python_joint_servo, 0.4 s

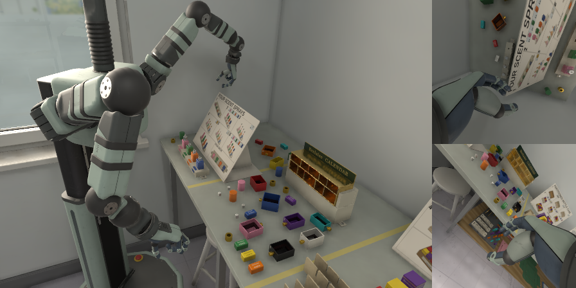R joints 119 9 -30 127 -57 18 -76, 383 -239 100, 0 -1 -100, 74 68 -1, 48, tips 13 9 105, 20 69 105, 6 70 105, -8 33 55. L joints 150 21 -64 91 -2 -55 -44, 224 609 331, -76 -7 -65, -59 -36 73, 29, tips 13 -19 105, 20 -60 106, 5 -60 105, -8 -34 55. Torso joints 813. Base. Camera 678 -715 708, -30 84 -46, 94 35 2
right.servo_j([2.078, 0.165, -0.526, 2.224, -1.002, 0.311, -1.325])
right.gripper.move(0.048)
right.move_thumb(0.013, 0.009, 0.105)
right.move_index(0.020, 0.069, 0.105)
right.move_middle(0.006, 0.070, 0.105)
right.move_ring(-0.008, 0.033, 0.055)
left.servo_j([2.611, 0.366, -1.112, 1.587, -0.034, -0.959, -0.766])
left.gripper.move(0.029)
left.move_thumb(0.013, -0.019, 0.105)
left.move_index(0.020, -0.060, 0.106)
left.move_middle(0.005, -0.060, 0.105)
left.move_ring(-0.008, -0.034, 0.055)
torso.move(0.813)
base.move(0.000, 0.000, 0.000)

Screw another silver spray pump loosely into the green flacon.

right.move_index(0.020, 0.068, 0.105)
right.move_ring(-0.008, 0.034, 0.055)
left.servo_j([2.519, 0.419, -0.939, 1.484, 0.196, -0.911, -0.249])
base.move(0.000, 0.000, -0.001)
